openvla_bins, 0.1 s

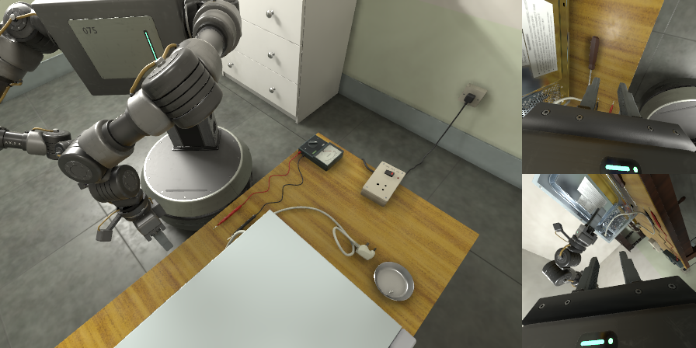R -420 11 801, 85 40 -34, 33 9 94, 38. L -249 172 707, 27 73 63, -63 -36 68, 33. Camera 801, -6 -58 -81

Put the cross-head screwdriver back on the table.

128 128 128 128 128 128 87 128 128 128 128 128 128 77
